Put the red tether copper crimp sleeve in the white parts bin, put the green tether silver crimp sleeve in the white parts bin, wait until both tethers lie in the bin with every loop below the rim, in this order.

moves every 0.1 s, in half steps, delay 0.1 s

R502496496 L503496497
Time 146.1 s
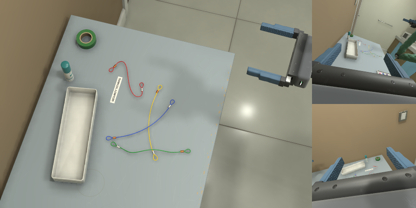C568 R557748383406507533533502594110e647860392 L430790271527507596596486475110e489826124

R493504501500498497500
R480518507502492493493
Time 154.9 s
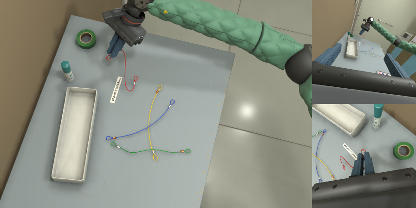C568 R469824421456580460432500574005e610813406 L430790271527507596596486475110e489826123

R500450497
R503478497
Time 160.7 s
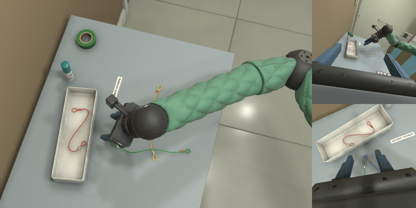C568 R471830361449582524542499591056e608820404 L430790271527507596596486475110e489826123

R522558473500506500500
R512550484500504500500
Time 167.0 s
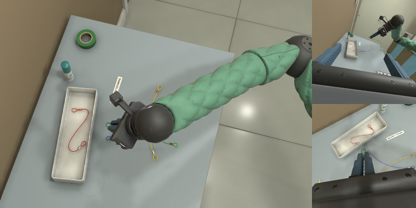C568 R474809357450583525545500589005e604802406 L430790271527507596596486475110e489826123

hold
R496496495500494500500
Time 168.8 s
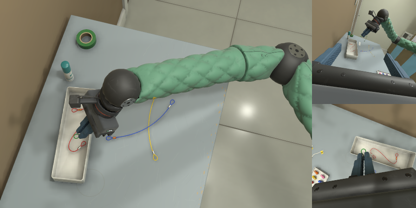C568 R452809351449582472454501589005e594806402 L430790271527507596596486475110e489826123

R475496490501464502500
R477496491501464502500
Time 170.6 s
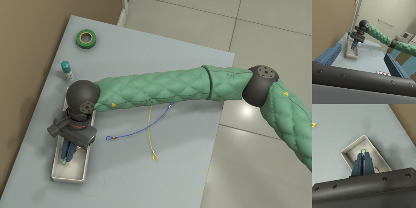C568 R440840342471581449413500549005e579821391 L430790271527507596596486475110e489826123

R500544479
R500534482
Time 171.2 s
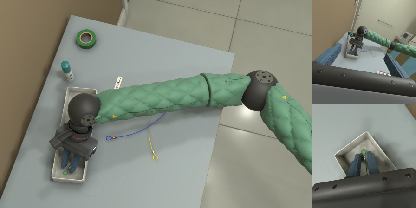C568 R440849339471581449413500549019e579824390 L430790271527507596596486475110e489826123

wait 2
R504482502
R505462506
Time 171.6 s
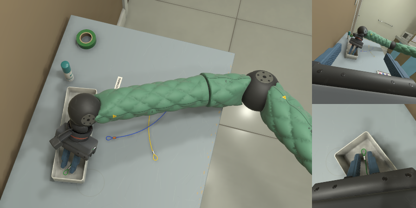C568 R440848339471581449413500549019e579824390 L430790271527507596596486475110e489826123

R510432515
R517414520500500500509
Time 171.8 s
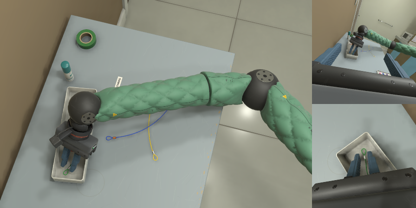C568 R440844340471581449413500549019e579822391 L430790272527507596596486475110e489826123

R529410528500508500500
R539422530500516500525
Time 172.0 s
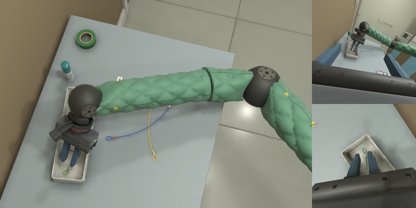C568 R442835343471581449413500550028e581818393 L430790272527507596596486475110e489826123

R551428535500526500500
R560434535502532499515
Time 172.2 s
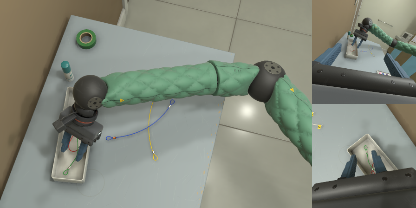C568 R446828346467581451417500556044e587815397 L430790271527507596596486475110e489826123

R566438536502536499500
R566438536500536500515
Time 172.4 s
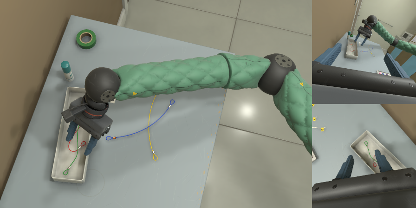C568 R453822350462581456425500566060e595812401 L430789271527507596596486475110e489826123

R566438536500534500500
R560444533500532500505
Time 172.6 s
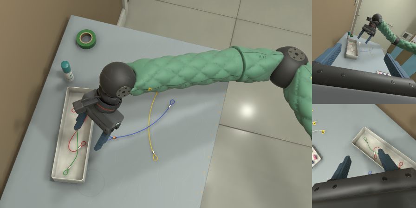C568 R461814355455581463436500577075e603809405 L430790271527507596596486475110e489826123

R546456526500524500500
R531468518500516500500e521482509
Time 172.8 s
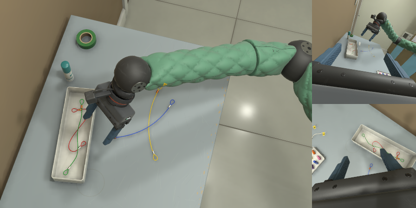C568 R465810358452581467443500582080e609806407 L430790271527507596596486475110e489826123

R517482507502508499500
hold
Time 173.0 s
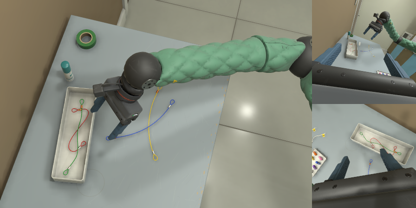C568 R468807359450581469447500585080e611804408 L430790271527507596596486475110e489826123

hold
hold
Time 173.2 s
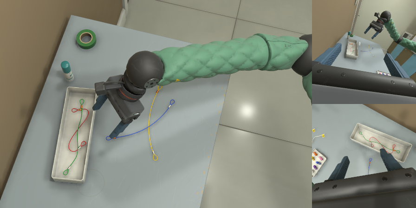C568 R468807360451582470447500585080e611804408 L430790272527507596596486475110e489826123

hold
hold
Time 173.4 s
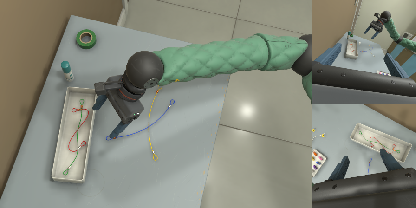C568 R468807360451582470447500585080e611804408 L430790272527507596596486474110e489826123

hold
hold
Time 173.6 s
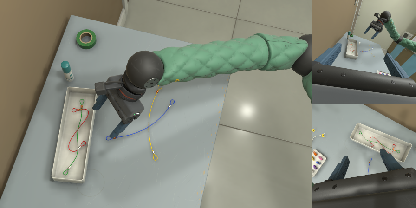C568 R468807360451582470447500585080e611804408 L430790272527507596596486474110e489826123

hold
hold
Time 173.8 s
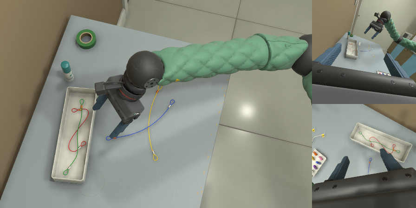C568 R468807360451582470447500585080e611804408 L430790272527507596596486475110e489826123

hold
hold
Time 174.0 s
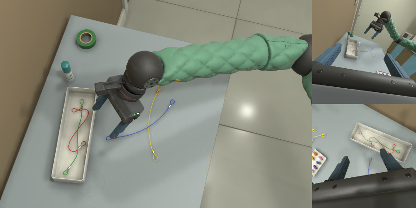C568 R468807360451582470447500585080e611804408 L430790272527507596596486475110e489826123

hold
hold
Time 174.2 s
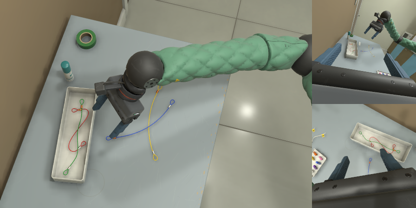C568 R468807360451582470447500585080e611804408 L430790272527507596596486475110e489826123

hold
hold
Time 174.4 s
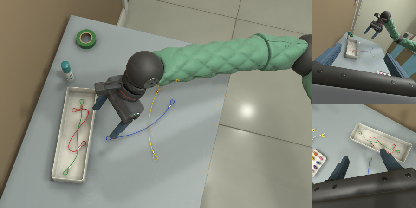C568 R468807360451582470447500585080e611804408 L430790272527507596596486475110e489826123

hold
hold
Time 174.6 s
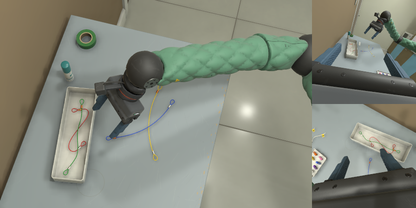C568 R468807360451582470447500585080e611804408 L430790272527507596596486475110e489826123

done
